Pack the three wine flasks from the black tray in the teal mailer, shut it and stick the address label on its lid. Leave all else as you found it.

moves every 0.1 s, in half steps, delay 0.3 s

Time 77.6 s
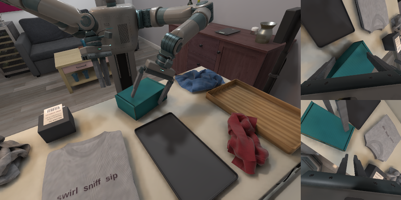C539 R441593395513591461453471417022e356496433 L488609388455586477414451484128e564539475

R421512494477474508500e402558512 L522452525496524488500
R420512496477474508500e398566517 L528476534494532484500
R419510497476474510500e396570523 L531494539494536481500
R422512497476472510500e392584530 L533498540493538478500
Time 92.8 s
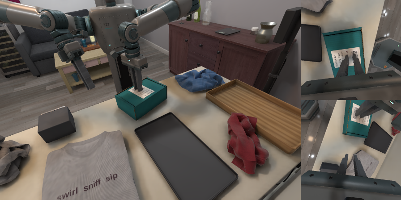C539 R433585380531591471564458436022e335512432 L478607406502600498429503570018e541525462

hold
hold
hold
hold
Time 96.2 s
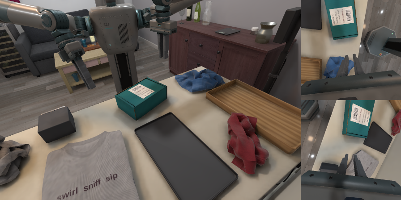C539 R434585380530591470564458436022e335512432 L512582440500600500429500570018e575513497

hold
hold
hold
hold
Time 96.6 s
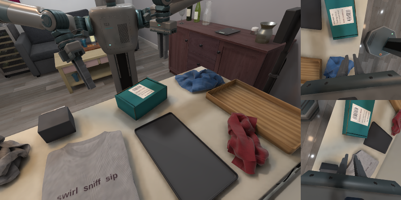C539 R434585380530591470564458436022e335512432 L512582440500600500429500570018e575513497

done
